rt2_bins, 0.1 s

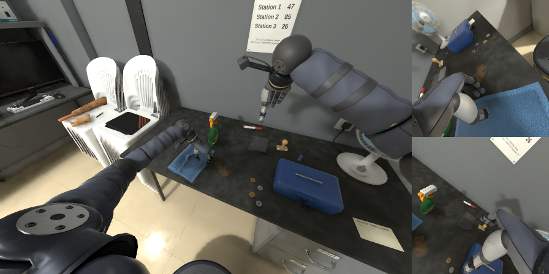R 610 21 380, 0 0 -100, 100 0 0, 96, tips 15 -12 123, 21 106 124, 4 106 125, -13 107 122, -28 104 102. L 566 248 40, 0 1 -100, -14 99 1, 33, tips 15 -23 124, 24 -71 126, 6 -71 125, -10 -40 66, -21 -39 59. Camera 127 34 637, 69 31 -66, 41 -91 0

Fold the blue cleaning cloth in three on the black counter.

0 128 128 128 128 128 128 0 128 128 128 128 128 128 128 128 128 128 128 128 128 128 128 128 127 125 128 128 123 166 128 128 128 128 128 128 128 128 128 128 128 128 128 128 128
